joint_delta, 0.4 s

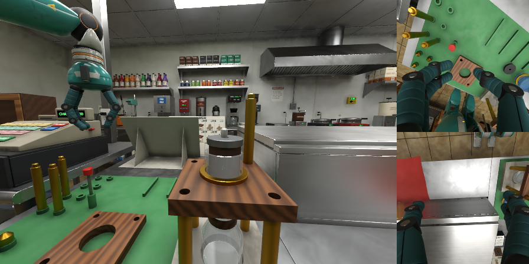R joints 104 89 -62 107 116 -109 -43, 377 -321 360, 0 0 -100, 0 100 0, 126, tips 0 -75 146, 12 74 147, -12 74 147. L joints 102 69 -80 79 -75 93 -30, 530 310 254, 1 -1 -100, 46 -89 1, 34, tips 0 26 146, 12 -25 147, -12 -25 147. Torso joints 480. Base. Head 5 7. Camera 200 8 276, 99 8 -13, 8 -100 0

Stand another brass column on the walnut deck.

R499499499500500500500500 L452524472392488465276499t500500500i500500500m500500500 B500500500
